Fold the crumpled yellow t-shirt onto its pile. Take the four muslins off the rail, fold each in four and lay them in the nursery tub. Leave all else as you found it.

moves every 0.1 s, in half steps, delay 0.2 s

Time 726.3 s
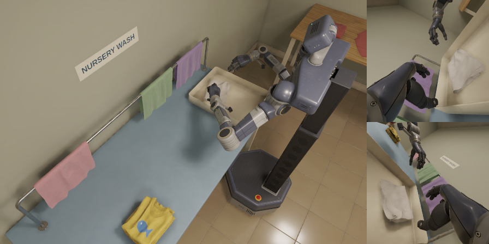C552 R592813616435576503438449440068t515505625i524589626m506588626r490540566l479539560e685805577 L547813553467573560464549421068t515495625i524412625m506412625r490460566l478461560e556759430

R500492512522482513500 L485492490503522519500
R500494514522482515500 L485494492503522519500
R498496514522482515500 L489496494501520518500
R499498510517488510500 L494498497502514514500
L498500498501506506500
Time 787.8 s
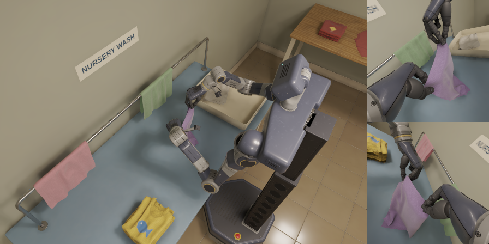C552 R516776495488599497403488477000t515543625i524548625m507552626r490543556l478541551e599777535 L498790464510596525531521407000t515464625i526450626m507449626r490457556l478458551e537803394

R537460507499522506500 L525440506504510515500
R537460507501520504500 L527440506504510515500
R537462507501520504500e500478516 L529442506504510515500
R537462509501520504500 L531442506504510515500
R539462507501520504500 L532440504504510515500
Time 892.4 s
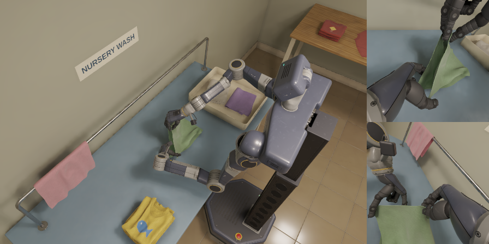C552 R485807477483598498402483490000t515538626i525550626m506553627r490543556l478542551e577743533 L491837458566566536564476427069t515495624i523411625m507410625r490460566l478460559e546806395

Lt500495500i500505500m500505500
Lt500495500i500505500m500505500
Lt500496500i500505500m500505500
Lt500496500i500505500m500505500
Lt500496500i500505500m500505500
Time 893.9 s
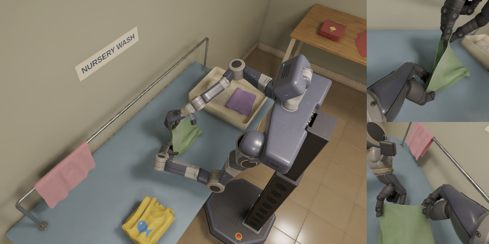C552 R485807477483598498402483490000t515538626i525550626m506553627r490543556l478542551e577743533 L491837458566566536564476427026t515475624i523435626m506434625r490460566l478460559e546806395

Lt500496500i500506500m500505500
Lt500495500i500506500m500505500
Lt500495500i500506500m500505500
Lt500495500i500506500m500505500
Lt500495500i500506500m500505500
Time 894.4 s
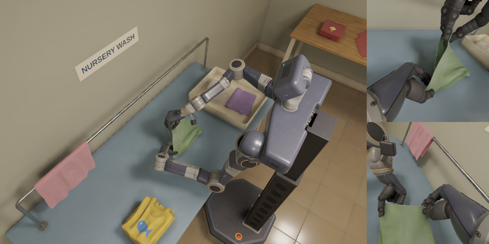C552 R485807477483598498402483490000t515538626i525550626m506553627r490543556l478542551e577743533 L491837458566566536564476427011t515469624i524444626m506442625r490460566l478460559e546806395

Lt500495500i500507499m500505500
Lt500495500i500507498m500505500
Lt500495500m500506500
Lt500493500
Lt500494498i499502499m499503498
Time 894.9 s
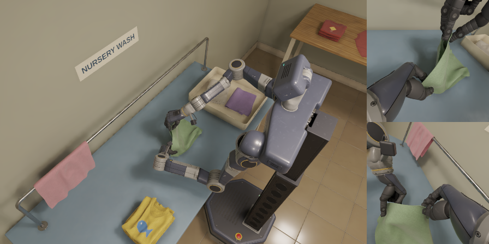C552 R485807477483599498402483490000t515538626i525550626m506553627r490543556l478542551e577743533 L491837458566566536564476427000t515464625i525451625m507449626r490460566l478460559e546806395

Lt501487496i498506498m499507496r500500499l501500499
Lt502482494i497509497m499510495r500500497l501500497
Lt502481493i496510496m499510495
L502500498r500500497l501500497
Lr500500497
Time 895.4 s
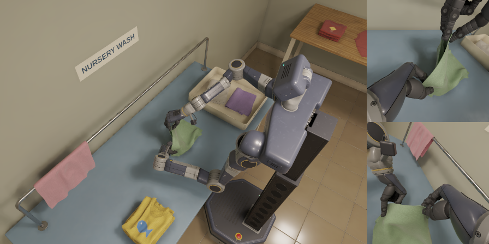C552 R485807477483599498402483490000t515538626i525550626m506553627r490543556l478542551e577743533 L491837458566566536564476427000t515464625i525451625m507450626r490460563l479460557e546806395

L502500500r500500497l500500498
L502502500r500500497l500500498
L500502500r500500497l500500498
L500502500l500499498
L500502500r500499498l500499498
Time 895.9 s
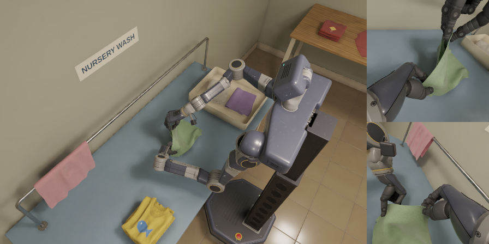C552 R485807477483599498402483490000t515538626i525550626m506553627r490543556l478542551e577743533 L491838458566566536564476427000t514464625i524451625m507450626r490460559l479460553e546806395

L500504502
L498504502l500499499
L500504500r499499499
L500504500
L500504500r500499499
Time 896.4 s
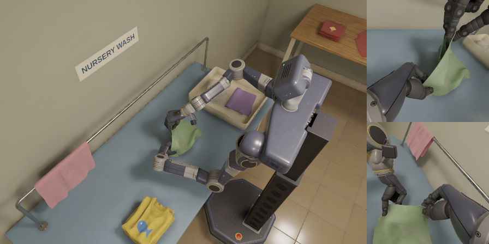C552 R485807477483599498402483490000t515538626i525550626m506553627r490543556l478542551e577743533 L490839458566566536564476427000t514464625i524451625m507450626r490459557l478459551e545806395

L500504500r500498499
L500504500
L500504500
L500504500
L500504500
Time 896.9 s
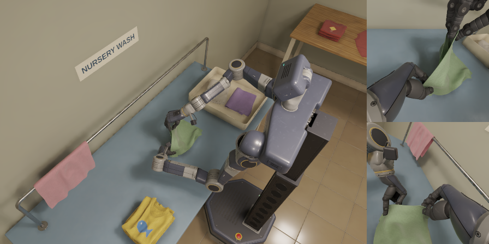C552 R485807477483599498402483490000t515538626i525550626m506553627r490543556l478542551e577743533 L489840458566566536564476427000t514464625i524451625m507450626r490457556l478458551e544805395

L500504500
L500506500
L500506500
L500504500
L500504498
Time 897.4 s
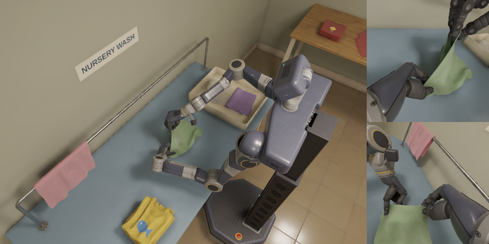C552 R485807477483599498402483490000t515538626i525551626m506552627r490543556l478542551e577744533 L488842458566566536564476427000t515464625i524451625m507450626r490457556l478458551e543805396

L502504498
L502504498
L502504500
hold
hold
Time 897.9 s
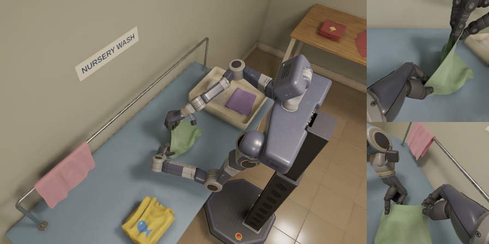C552 R485807477483599498402483490000t515538626i525551626m506552627r490543556l478542551e577744533 L487842458566566536564476427000t515463625i524451625m507450626r490457556l478458551e543805396

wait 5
R520484515500502502500 L506478499496504512500
R536474529500506502500e530482530 L510452501492510525500
R544470534500506502500 L514442504492514531500
R546470533500506502500 L515440506494514531500
R545470528 L513440506494514529500
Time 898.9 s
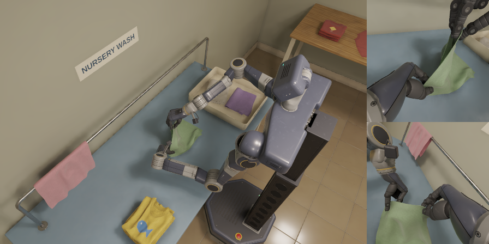C552 R490804481482598498402482493000t515538626i525551626m506552627r490543556l478542551e582741538 L488836458559575530563481425000t515463625i524451625m507450626r490457556l478458551e545806395

R541470526502504500500 L513440506494514529500
R539468524502506500500 L514438504496514528500
R538466519500506502500e530476518 L516438504498514526500
R538464517500506502500 L518436504501514524500
R540462518500506502500 L522434503503514525500
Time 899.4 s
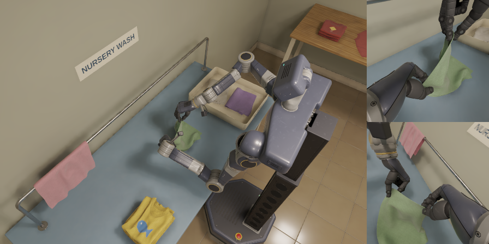C552 R501796488480598499402480497000t515538626i525550626m506553627r490543556l478542551e593737546 L490820460539590520556494417000t515463625i525450626m507450626r490457556l478458551e545806395

R538460515500508502500 L524434503505514523500
R539458513502508502500 L523434505505514523500
R537456513502506502500 L526434504505514523500
R537454513502506500500e533466513 L528434504505514523500
R539454511500508500500e533464511 L528434504505516523500
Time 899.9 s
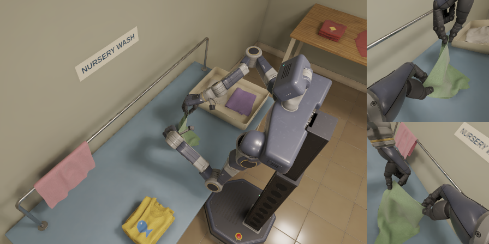C552 R511785492478597500403478503000t515538626i525550626m506553627r490543556l478542551e602732550 L495803462520596519545508411000t515463625i525450626m507450626r490457556l478458551e544805396

R539454511500508502500e535468509 L528436504505516521500
R541456512502508502500 L530438504505514519500e478490515
R541454512502508502500 L530438504505514519500
R541454512502508502500 L530438502508514517500
R541454510502508502500 L530440502508514515500
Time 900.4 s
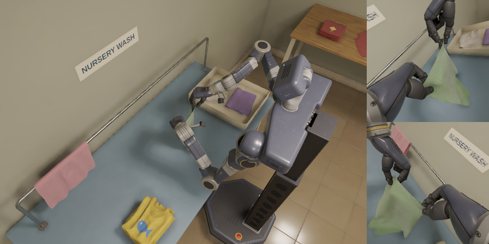C552 R521773495475597502404475509000t515538626i525550626m506553627r490543556l478542551e611723552 L502785464503597522530520407000t515463625i525449626m507450626r490457556l478458551e538803399

R541454510501508504500e535500507 L532440500508514515500t501482494
R541452510501508504500e533506507 L534440501508512515500
R543452510502508502500e530504504 L536442503508514515500
R543452508502508502500e523514505 L536444503508514515500
R544452506502508502500e518516504 L538444501508514515500
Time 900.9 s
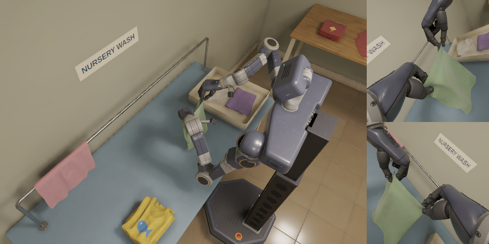C552 R531760497471596504406471515000t515539625i525550626m506552627r490543556l478542551e620722554 L510769466492595530514530406000t516462625i525447626m507450626r490457556l478458551e530798402

R542454506502508502500e518506502 L536448501508514513500
R527470506 L522466499505508509500
L509488495
hold
hold
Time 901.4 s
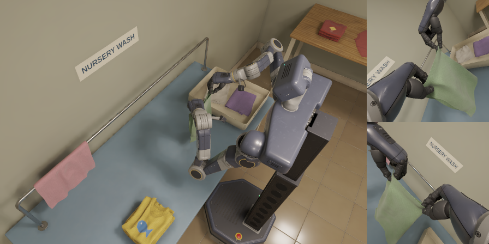C552 R540749498469595506407469520000t516539625i525550626m506552627r490543556l478542551e624723554 L518757468484592536501537407000t516462625i525447627m507450626r490457556l478458551e524793406

hold
hold
hold
hold
hold
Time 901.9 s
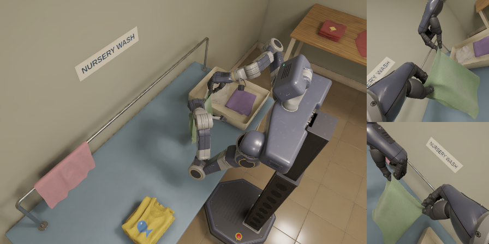C552 R540750498469595506407469520000t516539625i525550626m506552627r490543556l478542551e624723554 L518757468485592536501537407000t516462625i525447627m507450626r490457556l478458551e524793406

hold
hold
hold
hold
hold
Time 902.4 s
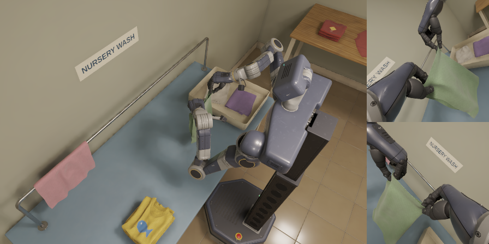C552 R540750498469595506407469520000t516539625i525550626m506552627r490543556l478542551e624723554 L518757468485592536501537407000t516462625i525447627m507450626r490457556l478458551e524793406

hold
hold
hold
hold
hold
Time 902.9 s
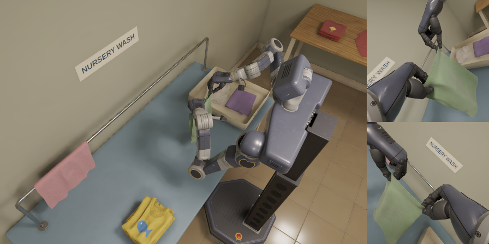C552 R540750498469595506407469520000t516539625i525550626m506552627r490543556l478542551e624723554 L518757468485592536501537407000t516462625i525447627m507450626r490457556l478458551e524793406

hold
hold
hold
hold
hold
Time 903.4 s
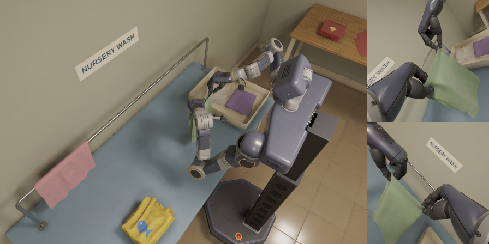C552 R540750498469595506407469520000t516539625i525550626m506552627r490543556l478542551e624723554 L518757468485592536501537407000t516462625i525447627m507450626r490457556l478458551e524793406

hold
hold
hold
hold
B499498500
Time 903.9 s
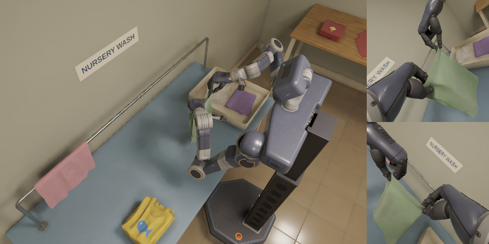C552 R540750498469595506407469520000t516539625i525550626m506552627r490543556l478542551e624723554 L518757468485592536501537407000t516462625i525447627m507450626r490457556l478458551e524793406

B496492500
B491484500
B487476500
B483469500
B479462500
